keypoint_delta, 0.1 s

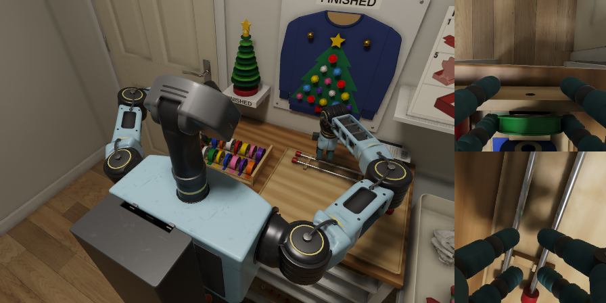R 340 719 771, 8 98 20, -24 21 -95, 13, tips 19 -16 130, 19 14 130, -19 14 130, -19 -14 130. L -131 736 963, -22 97 12, 48 0 88, 48, tips 19 32 131, 19 -32 131, -19 -34 131, -19 34 131. Base. Camera 802, -3 66 75, 100 4 0

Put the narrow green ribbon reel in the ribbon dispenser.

R510515515519495505501500504t500500501i500503501m500503501r500498501 L531514483457481530451480519t500507500i500493500m500517496r500483496 B500500500
